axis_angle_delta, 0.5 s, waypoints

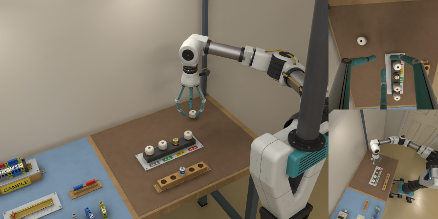R 635 -124 124, -1 0 -100, -78 63 1, 48, tips 0 -31 199, 27 14 199, -26 16 199. Base. Camera -414 663 1090, 69 -43 -59, -56 -83 -5

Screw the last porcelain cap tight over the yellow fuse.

position: 7.7 -7.9 -5.6; rotation: 0.00 -0.01 1.00 47.3; gripper: 4.9; thumb: 0.0 0.0 0.0; index: 0.0 0.1 0.0; middle: 0.0 0.0 0.0
base: 0.0 0.0 0.0
